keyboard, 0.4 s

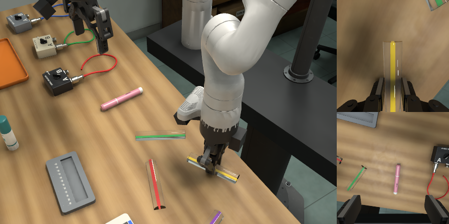R -165 443 658, 0 100 0, -65 0 76, 85. L 99 652 493, 1 100 0, 52 0 86, 23. Camera 679, 0 71 70, 100 0 0

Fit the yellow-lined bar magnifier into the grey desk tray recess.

L> a42 r39 s5 e2 x22
